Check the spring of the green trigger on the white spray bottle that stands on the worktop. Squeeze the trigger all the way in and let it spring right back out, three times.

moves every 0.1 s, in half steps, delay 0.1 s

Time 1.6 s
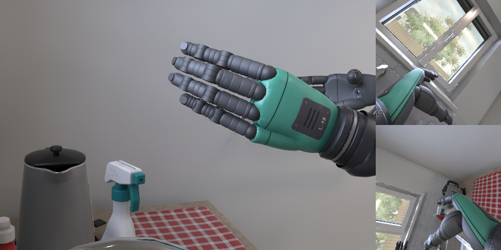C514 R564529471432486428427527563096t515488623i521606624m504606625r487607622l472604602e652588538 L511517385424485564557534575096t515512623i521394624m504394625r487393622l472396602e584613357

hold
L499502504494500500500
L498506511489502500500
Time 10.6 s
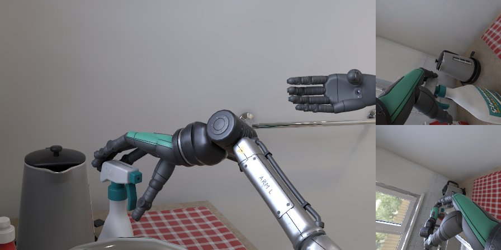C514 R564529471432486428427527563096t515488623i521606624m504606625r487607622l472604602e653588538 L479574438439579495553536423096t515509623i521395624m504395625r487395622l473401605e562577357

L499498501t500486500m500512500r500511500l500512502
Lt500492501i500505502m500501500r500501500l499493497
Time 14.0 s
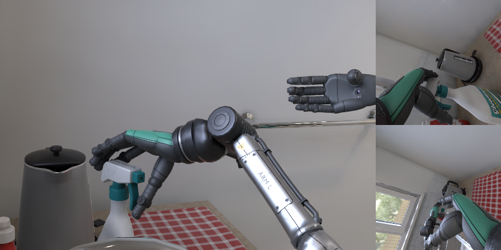C514 R564529471432486428427527563096t515488623i521606624m504606625r487607622l472604602e653588538 L478573439440580492556535425096t515512623i521394624m504393625r487393621l472395602e562576359

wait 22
L499498504501492501500t500496501i500504501m500502500r500502500l500501501
L497496509501486501500t500488501i500511501m500507500r500508500l500505503
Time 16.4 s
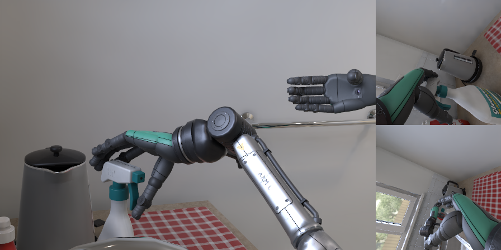C514 R564529471432486428427527563096t515488623i521606624m504606625r487607622l472604602e653588538 L478573439440580492556535425096t515512623i521394624m504393625r487393621l472396602e562576359

L497496509501488501500t500483501i500503501m500512500r500512500l500508504
Lt500489501m500512500r500513500l500508504
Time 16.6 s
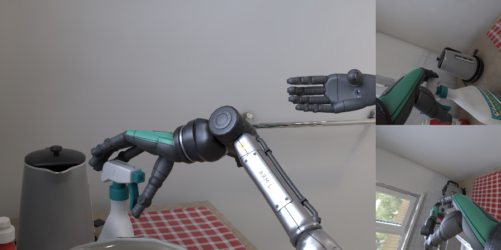C514 R564529471432486428427527563096t515488623i521606624m504606625r487607622l472604602e653588538 L478573439440579490559536428094t515507624i521400625m504396625r488397621l472397603e561576360

Lt500500501m500512500r500513500l500508504
L500498500501500501500t499490501i499509502m500501500r500501500l500502501
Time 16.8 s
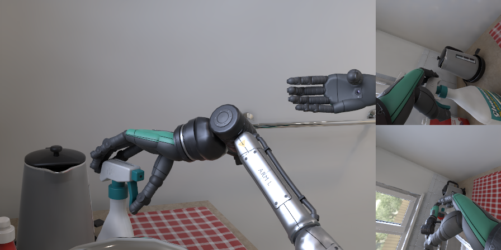C514 R564529471432486428427527563096t515488623i521606624m504606625r487607622l472604602e653588538 L478573440440579489561536429088t516502624i522396625m504403625r488406621l472403606e561576361

L500498500503500503500t499473500i499516502m500502500
L500500500t501458497i499520502m500506500
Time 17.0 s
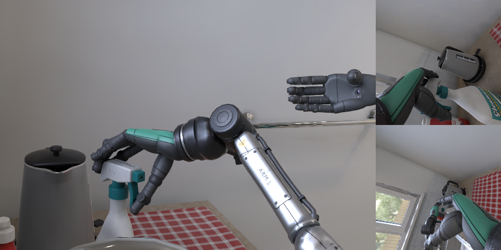C514 R564529471432486428427527563096t515488623i521606624m504606625r487607622l472604602e653588538 L478573440440579489561536430088t516505624i521399626m504404625r488411621l472407608e561576361

L500498500t501460496i499520502m501510500
Lt500466494i499521500m501514499r500501500l500501501
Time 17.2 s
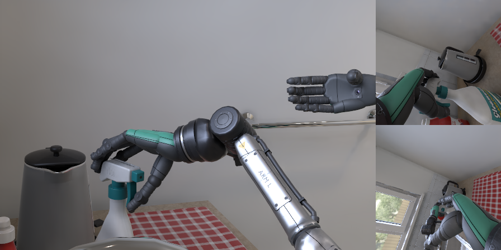C514 R564529471432486428427527563096t515488623i521606624m504606625r487607622l472604602e653588538 L477573440439579490561538430074t516494625i521404626m504404625r487407621l472406607e561577361

Lt499468494i499523500m501515499r500504500l500504501
Li499521500
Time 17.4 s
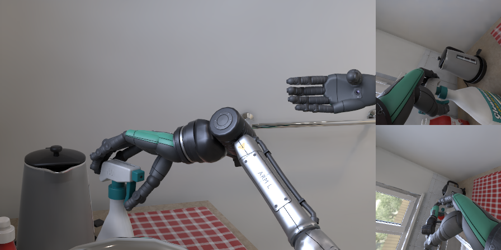C514 R564529471432486428427527563096t515488623i521606624m504606625r487607622l472604602e653588538 L477574440439579490561538430070t517492625i521407626m504407625r488408621l472407608e561577361

Lt499465493i500518500m500512499
hold
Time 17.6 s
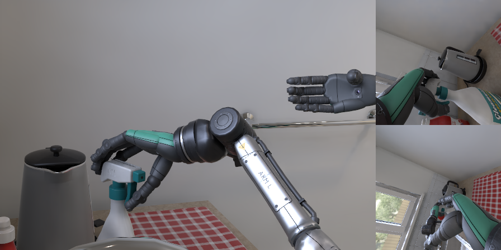C514 R564529471432486428427527563096t515488623i521606624m504606625r487607622l472604602e653588538 L477573440439579490561538430069t516492625i521408626m504408625r488411621l472409608e561577361

L503494500
hold
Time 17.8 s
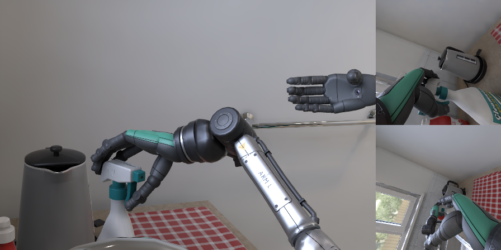C514 R564529471432486428427527563096t515488623i521606624m504606625r487607622l472604602e653588538 L477573440439579490561538430069t516492625i522408626m504408625r488411621l472409608e561577361

hold
L503492500t499482499i500509501m500506500
L504492498497500500500t500499500i499500500m500501500
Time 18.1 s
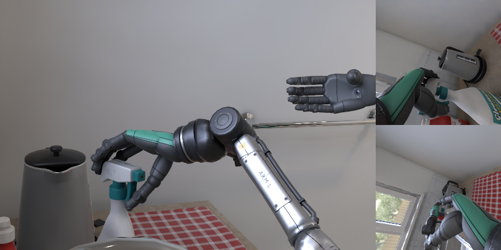C514 R564529471432486428427527563096t515488623i521606624m504606625r487607622l472604602e653588538 L477573440439579490561538430070t516492625i522408626m504408625r488411621l472409608e561577361

L504492498496500499500t500501500i500499500m500499500r500499500l500499500
L504494498497500497500t500499500i500498500m500498500r500498500l500498500
